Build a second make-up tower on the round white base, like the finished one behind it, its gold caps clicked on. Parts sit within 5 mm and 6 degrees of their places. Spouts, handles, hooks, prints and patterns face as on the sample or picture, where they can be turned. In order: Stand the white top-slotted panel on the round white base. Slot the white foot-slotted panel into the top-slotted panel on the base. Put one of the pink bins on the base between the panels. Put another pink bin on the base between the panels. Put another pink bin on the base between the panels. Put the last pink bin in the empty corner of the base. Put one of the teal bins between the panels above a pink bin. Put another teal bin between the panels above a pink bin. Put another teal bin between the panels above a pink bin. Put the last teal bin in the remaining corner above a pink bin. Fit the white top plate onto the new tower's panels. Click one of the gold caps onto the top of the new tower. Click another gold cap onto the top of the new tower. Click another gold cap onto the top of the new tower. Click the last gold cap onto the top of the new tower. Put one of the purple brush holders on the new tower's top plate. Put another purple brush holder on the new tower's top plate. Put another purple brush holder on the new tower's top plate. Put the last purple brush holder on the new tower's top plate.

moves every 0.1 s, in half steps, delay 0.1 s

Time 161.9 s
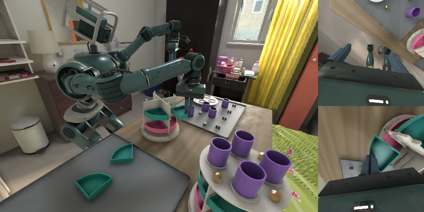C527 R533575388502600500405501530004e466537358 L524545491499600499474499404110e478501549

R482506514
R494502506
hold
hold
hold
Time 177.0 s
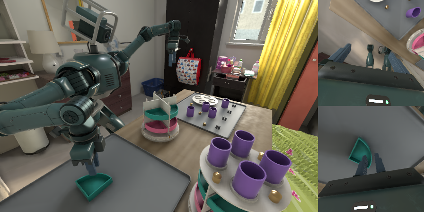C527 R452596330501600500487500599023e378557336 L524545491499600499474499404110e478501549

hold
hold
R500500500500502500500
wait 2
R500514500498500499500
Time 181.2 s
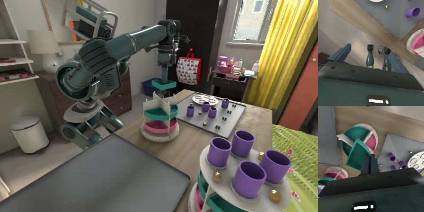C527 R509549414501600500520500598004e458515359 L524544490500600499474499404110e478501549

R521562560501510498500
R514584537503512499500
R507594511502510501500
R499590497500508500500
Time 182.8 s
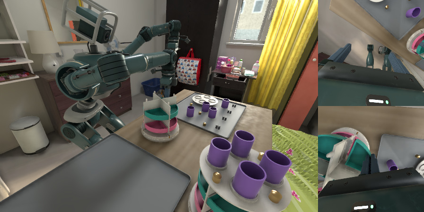C527 R513577423501600500531500595004e466523364 L524545491499600499474499404110e478501549

R493504484
hold
R499500497
hold
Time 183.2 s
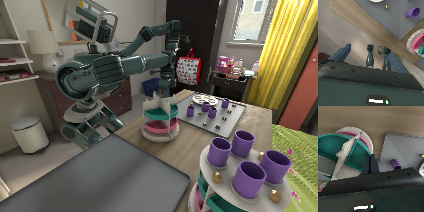C527 R512577420501600500532499595004e464524361 L524545490499600499474499404110e478501549

hold
R500500500500500500510
R500500500500500500506
hold
hold
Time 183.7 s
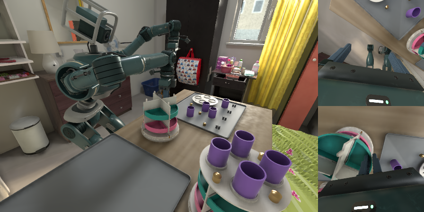C527 R512577420501600500532500595009e464524361 L524545491500600499474499404110e478501549

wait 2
R497500493
R496500488
R496500491
hold
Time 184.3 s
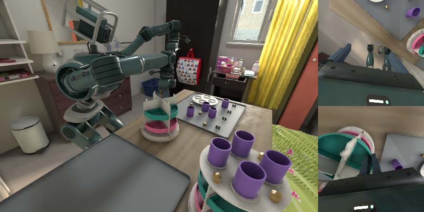C527 R511577418501600500532500595009e463524360 L524544490500600499474499404110e478501549

hold
R501484503
R502470504
R501464503
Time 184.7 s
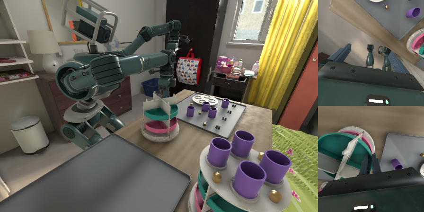C527 R511575418501600500532500595009e463524360 L524545490499600499474499404110e478501549

R498468499500498500540
R493464489500494500540
R485456479500488500540
R473442464500482500540e467478477
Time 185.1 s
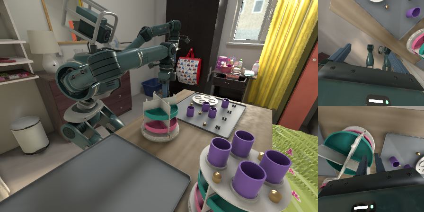C527 R510567417501600500529500596026e462521360 L524545491499600499474499404110e478501549

R465432454500478500540
R456434446500476500540
R450444445500474500540
R445450437499474502540
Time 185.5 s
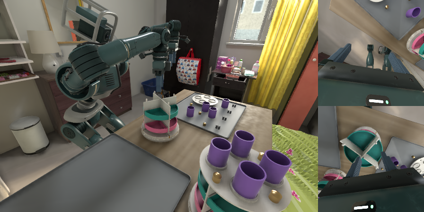C527 R502554407501600500513500599062e454517354 L524545491499600499474499404110e478501549

R443458433497476501540e437496461
R444466434500478500534e432494462
R450472440500480500500e435494468
R464482456499482502500e451494481
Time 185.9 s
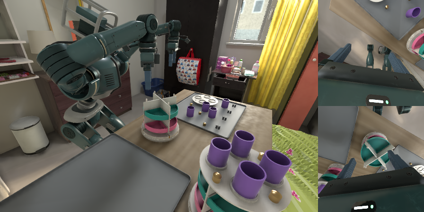C527 R490545393502600500495500600098e440517345 L524544490499600499474499404110e478501549

R473490471499486502500e468500487
R487494487e485502493
R496498495
R500500500
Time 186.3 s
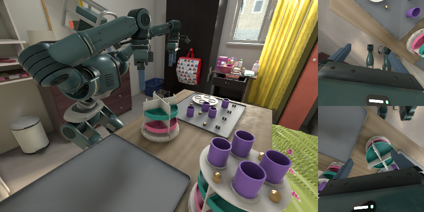C527 R485543388501600500487500599110e432517341 L524544490500600499474499404110e478501549

hold
hold
B500502494
B500504484
B501507472
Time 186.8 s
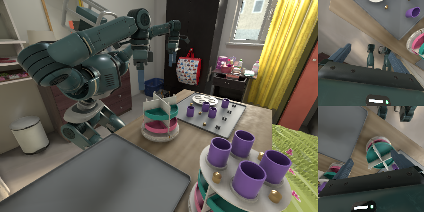C527 R484543387501600500489501599110e432517342 L524544490500600499473499404110e478501549

B501510462
B501513452
B501516443
B502518435
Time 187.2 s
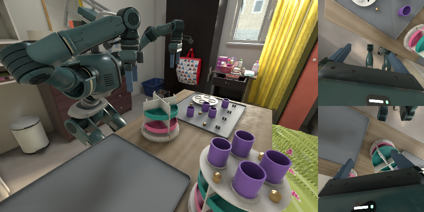C527 R475543382501600499501500600110e419517343 L527545479499600499461499408110e488501544

B502519428
B503520423
B503521421
B503521420
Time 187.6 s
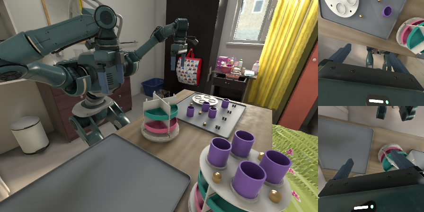C527 R458543377501600499523500597110e396517350 L530544460499600500442499419110e505501533

B502521422
B502520423
B502520427
B502518433
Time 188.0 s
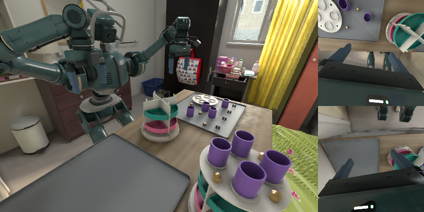C527 R439543375501600499545500589110e372517364 L528544439499600500425499434110e520501516

B502516440
B502513448
B501511459
B500508469
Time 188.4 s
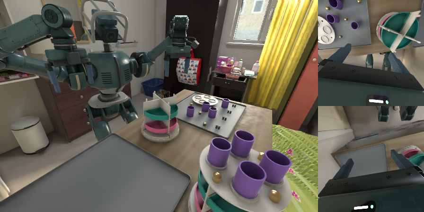C527 R425543377501600499559500580110e356517378 L523545425499600500415499448110e530501500

B500506480
B500502491
hold
hold
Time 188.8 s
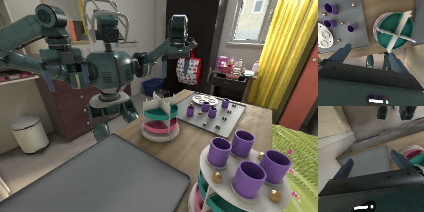C527 R421543378500600499563501577110e351517384 L522545421499600500412499452110e532501494

hold
hold
hold
L511510512500506500472
L525520525500512500500
